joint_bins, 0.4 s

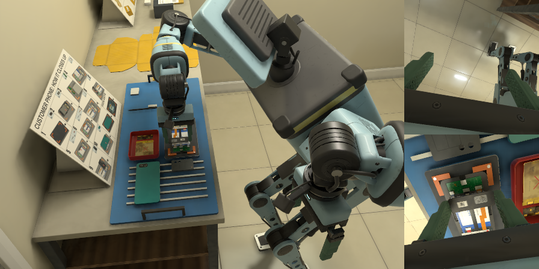R joints 144 31 -101 115 -75 83 2, 442 -100 879, 0 -1 -100, 99 -17 0, 66. L joints 70 125 -5 122 133 -101 24, 279 426 1066, 0 0 -100, 0 -100 0, 110. Torso joints 289. Base. Camera 557 736 1662, -17 -72 -68, -96 27 -4

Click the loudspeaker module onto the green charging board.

126 118 129 125 127 126 135 120 128 128 128 128 128 128 128 255 128 128 128 128
